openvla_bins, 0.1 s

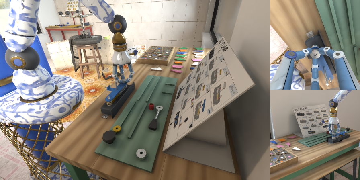R -58 -53 707, 5 85 52, 22 50 -84, 22, tips 0 -18 146, 17 10 146, -16 10 146. Base. Camera 1246, -6 -85 -52

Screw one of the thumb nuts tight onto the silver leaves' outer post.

128 128 128 129 137 134 13 128 128 128 128 128 128 128 128 128 128 128 128
